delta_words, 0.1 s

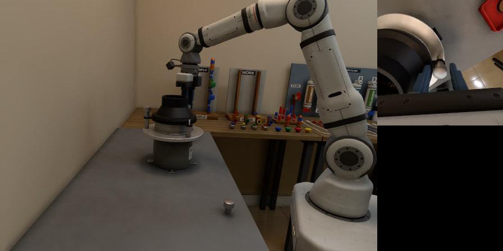R 5 158 909, 0 100 0, 45 0 89, 35. Camera 1175, 2 25 97, 100 -6 0

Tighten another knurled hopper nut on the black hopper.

R right 0 close 19
